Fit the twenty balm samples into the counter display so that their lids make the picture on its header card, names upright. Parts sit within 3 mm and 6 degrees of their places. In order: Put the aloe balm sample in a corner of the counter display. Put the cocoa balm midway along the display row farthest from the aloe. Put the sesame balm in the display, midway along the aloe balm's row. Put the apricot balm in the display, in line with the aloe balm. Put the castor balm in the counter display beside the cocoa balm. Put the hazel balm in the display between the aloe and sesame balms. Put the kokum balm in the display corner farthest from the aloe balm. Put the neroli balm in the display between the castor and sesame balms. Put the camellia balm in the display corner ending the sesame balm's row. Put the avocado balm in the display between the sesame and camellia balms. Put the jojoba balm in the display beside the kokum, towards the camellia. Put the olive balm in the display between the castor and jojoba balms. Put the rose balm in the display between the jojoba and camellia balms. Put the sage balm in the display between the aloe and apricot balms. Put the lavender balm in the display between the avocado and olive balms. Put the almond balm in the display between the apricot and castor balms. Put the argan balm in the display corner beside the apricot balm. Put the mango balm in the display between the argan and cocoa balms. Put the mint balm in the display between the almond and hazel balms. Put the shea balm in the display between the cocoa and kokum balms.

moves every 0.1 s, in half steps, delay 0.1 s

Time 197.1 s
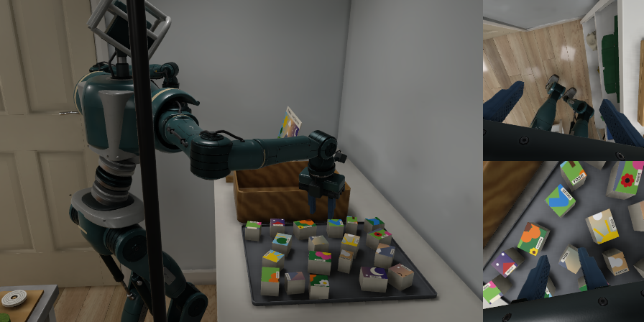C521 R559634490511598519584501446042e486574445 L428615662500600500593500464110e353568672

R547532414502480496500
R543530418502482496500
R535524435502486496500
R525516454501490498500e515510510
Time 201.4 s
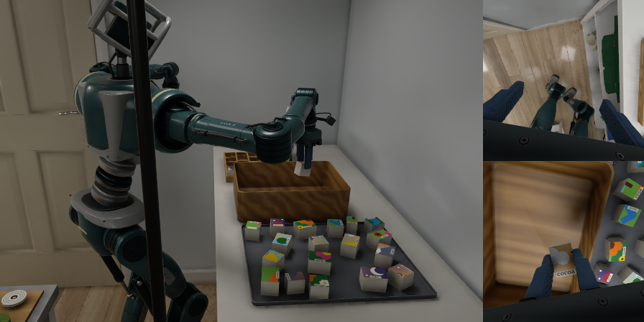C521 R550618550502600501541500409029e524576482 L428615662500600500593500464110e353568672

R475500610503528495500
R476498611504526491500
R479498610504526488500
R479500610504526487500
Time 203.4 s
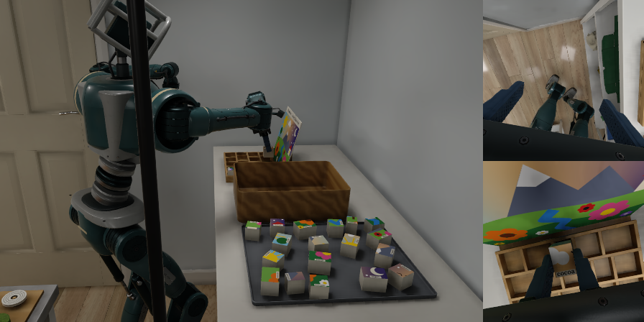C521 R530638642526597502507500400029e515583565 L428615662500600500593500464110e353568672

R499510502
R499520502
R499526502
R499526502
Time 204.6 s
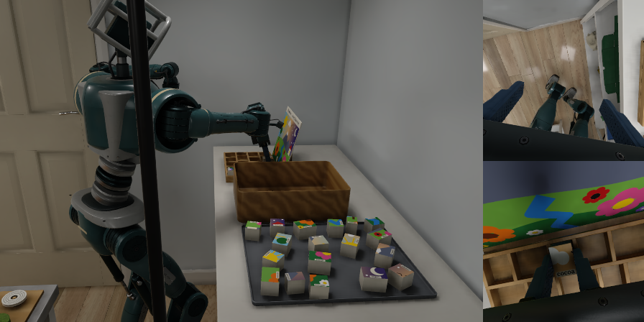C521 R529650642526597502507500400029e513589566 L428615662500600500593500464110e353568672

R500502500500500500509
hold
hold
hold
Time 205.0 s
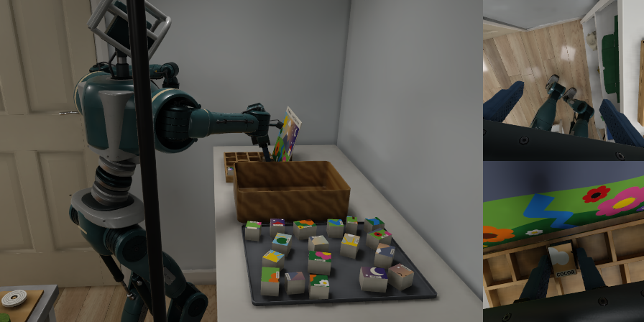C521 R529650642526597502507500400038e513589566 L428616662500600500593500464110e353568672

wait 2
R501474498
R501448489
R502434465499498502500
R502436436498496504516
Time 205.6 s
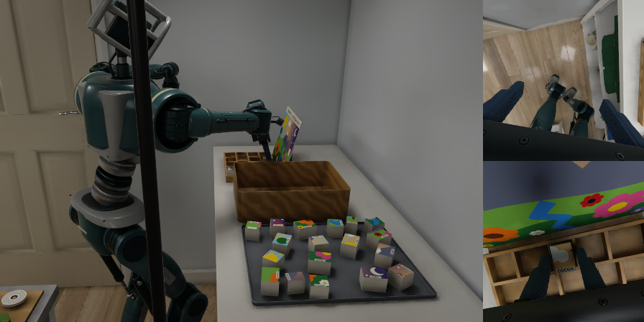C521 R529645641526597502507501400038e515586565 L428616662500600500593500464110e353568672

R507440414499496506500
R512446403499496506500
R516454401499496506500
R522456402497496505500
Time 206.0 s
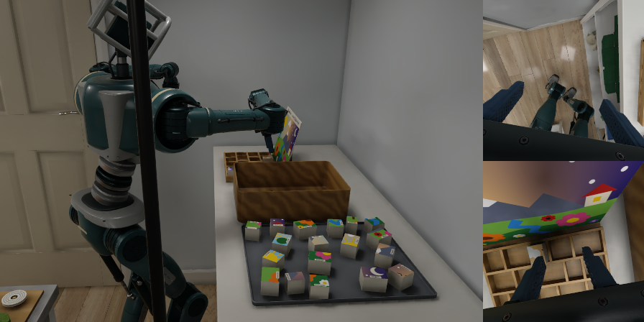C521 R531632625523597503510500401054e525581549 L428615662500600500593500464110e353568672

R530464399497496505500
R536476400497496505500
R543490399499496506500
R549498401499496506500
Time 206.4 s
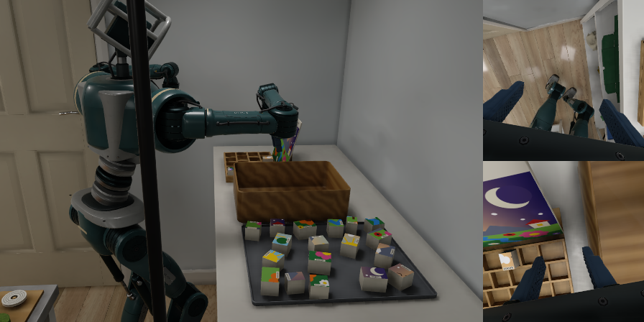C521 R537625605520598503513500401054e532578528 L428615662500600500593500464110e353568672

R552500403497496505500
R558500406497496505500
R560500409497496505500
R564500411497498505500
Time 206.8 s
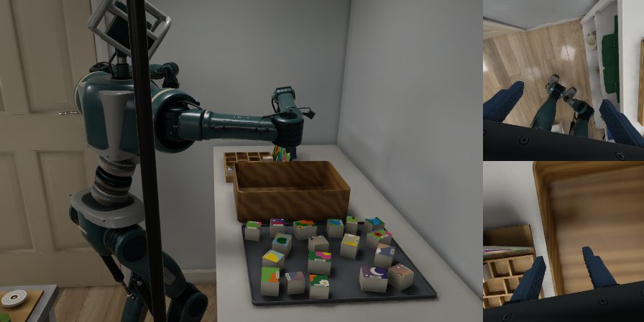C521 R548624584515599503516500401054e532578508 L428615662500600500593500464110e353568672

R568500413498498504500
R569502414500496504500
R569502414497496505500e486490451
R570500417497496505500
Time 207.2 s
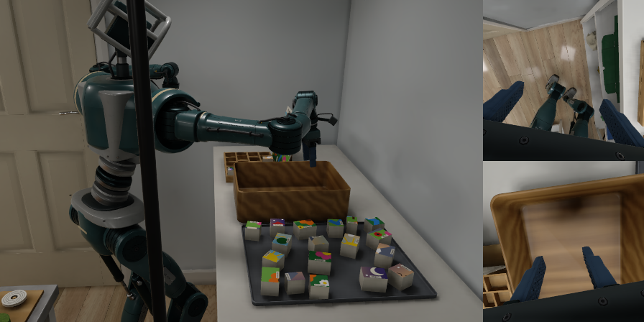C521 R562624566512599503519500402054e529578494 L428615662500600500593500464110e353568672

R571498419498496504500
R572500417498496504500
R571500415498496504500
R569500416498496504500
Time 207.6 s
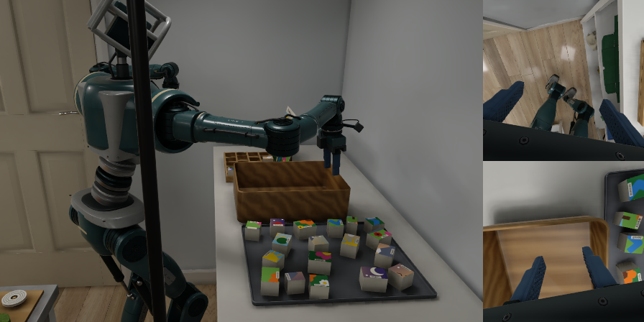C521 R579624546507600502522500402054e527577487 L428615662500600500593500464110e353568672

R569500416498496504500
R567504415497496505500
R561520417497496505500
R553540424498496504500
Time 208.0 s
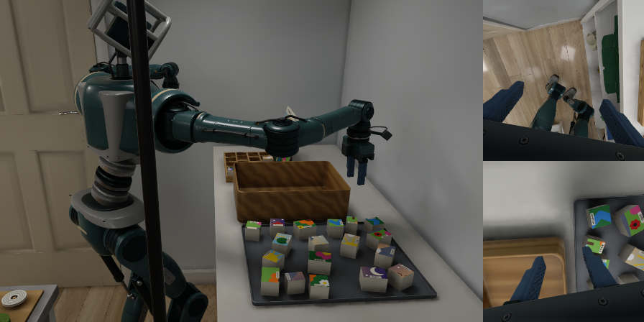C521 R593625528503600501525500403054e527577489 L428615662500600500593500464110e353568672

R542564438498496504500
R530576452498496504500
R520568468
R513548478497498501500
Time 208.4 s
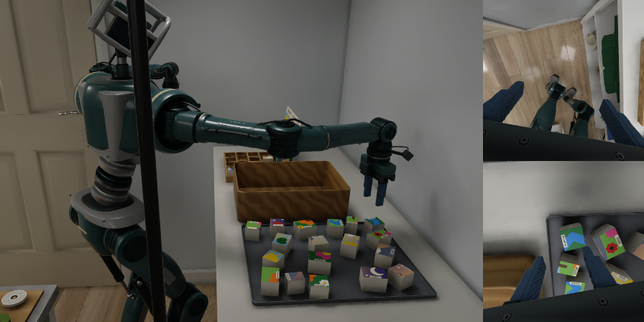C521 R601638515500600500527500404054e529581494 L428615662500600500593500464110e353568672

R508524488
hold
hold
hold
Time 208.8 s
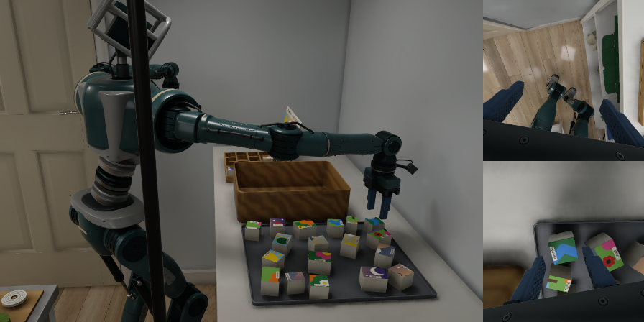C521 R603643513500600500528500404054e530583496 L428615662500600500593500465110e353568672

R497518501
R497534501
R498542499
R500536500500500500495
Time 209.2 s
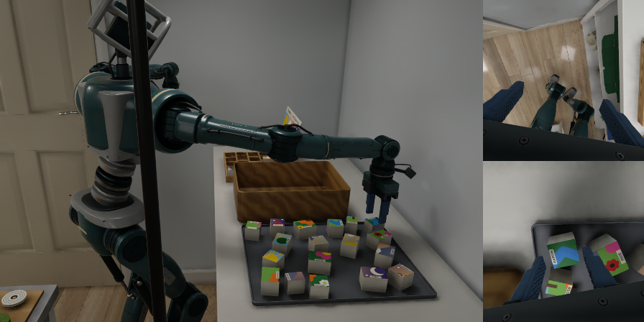C521 R602649513500600499528500404054e529585497 L428615662500600500593500464110e353568672

R500526500
R500516500
R500508500
hold
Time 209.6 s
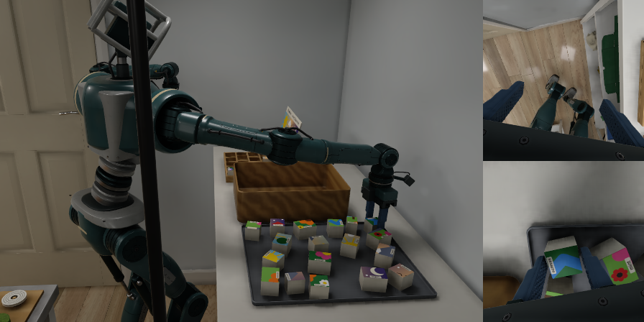C521 R602652513500600500528500404049e529586498 L428615662500600500593500464110e353568672

hold
R500500500500500500490
hold
hold
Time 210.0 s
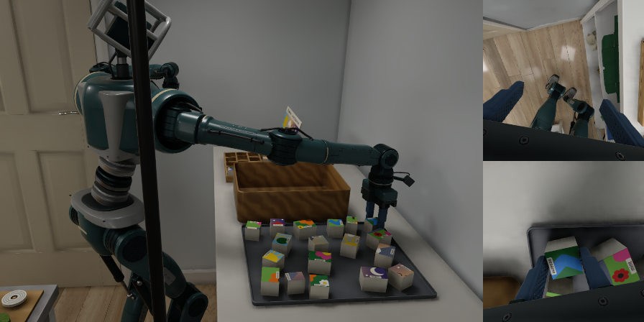C521 R602653513500600500528500404042e529587498 L428615662500600500593500464110e353568672

hold
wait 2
R500474500
R499444502
R495412506501496498500
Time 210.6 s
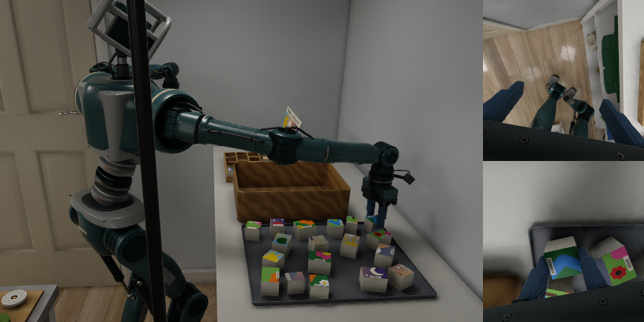C521 R602649513500600499528500404041e529586497 L428615662500600500593500464110e353568672

R487398513500488500500
R476394526500482500500
R464402540500478500500
R449424557502476501500
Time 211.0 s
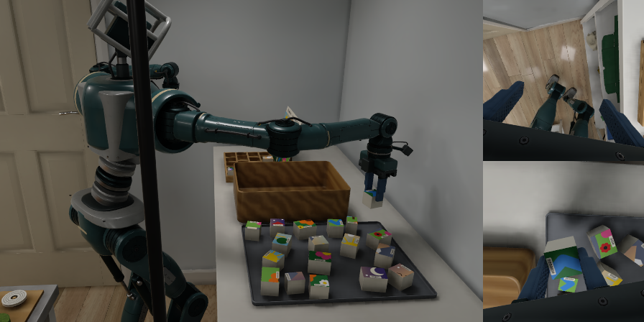C521 R597626519501600500539499408041e528577490 L428615662500600500593500464110e353568672

R438450572501476503500e493482479 Le500502500
R429476581499474502500
R423494587499474502500
R422502586502476501500
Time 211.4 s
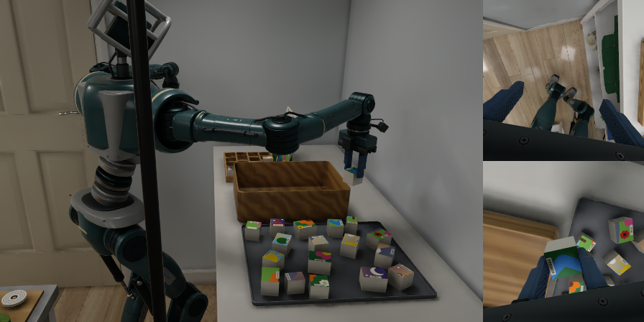C521 R585619533501600499553499415041e526575487 L428615662500600500593500464110e353568672

R421504588502476501500
R423502589501476503500
R423502589501474503500
R423502589502474501500
